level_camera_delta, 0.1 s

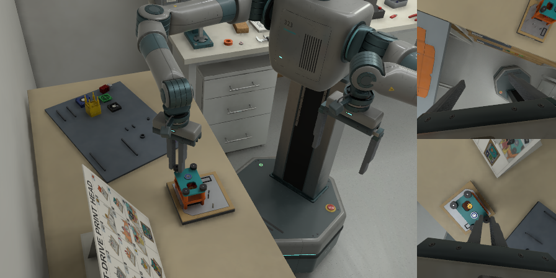R -54 934 946, 0 100 -1, -90 0 43, 20. L 375 792 859, 0 100 0, -74 0 67, 128. Base. Camera 1043, 3 66 75, 100 -4 0

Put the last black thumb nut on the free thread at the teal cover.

R499505501500500500481 L500500500500500500500 B500500500
